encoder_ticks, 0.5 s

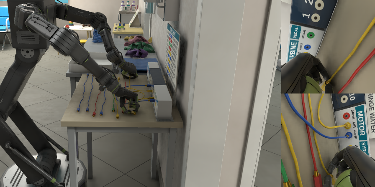R joints 76 51 -122 97 6 -48 64, 524 -323 -1, 25 -50 -83, 89 45 0, 0, tips 18 38 105, 19 55 106, 6 45 63, -10 42 56, -22 41 51. L joints 76 28 -119 90 28 -78 80, 522 233 0, 0 54 -84, -100 -1 0, 2, tips 17 -34 106, 18 -58 107, 6 -43 74, -10 -40 65, -21 -39 59. Torso joints 466. Base. Camera 469 -1667 597, 6 94 -34, 100 -5 3
2918,2626,658,3155,2115,1499,2773,0,18,38,105,19,55,106,6,45,63,-10,42,56,-22,41,51,2910,2370,694,3070,2364,1164,2953,2,17,-34,106,18,-58,107,6,-43,74,-10,-40,65,-21,-39,59,466,0,0,2048

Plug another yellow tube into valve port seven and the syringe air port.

2916,2625,656,3151,2116,1500,2772,0,18,41,103,19,52,105,6,45,63,-10,42,56,-21,41,52,2907,2373,691,3069,2362,1169,2952,0,18,-39,104,20,-53,105,7,-43,67,-9,-40,60,-21,-39,54,466,0,0,2048
